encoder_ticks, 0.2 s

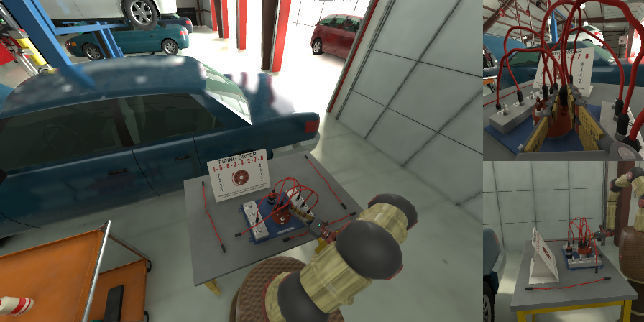R joints 75 38 59 81 78 88 2, 387 -275 128, 89 45 -4, 45 -89 -1, 17. Torso joints 384. Base. Camera 50 159 1010, 66 -22 -71, -32 -95 0
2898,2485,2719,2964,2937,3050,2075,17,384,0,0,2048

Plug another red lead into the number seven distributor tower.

2898,2493,2718,2957,2938,3049,2075,0,384,0,0,2048
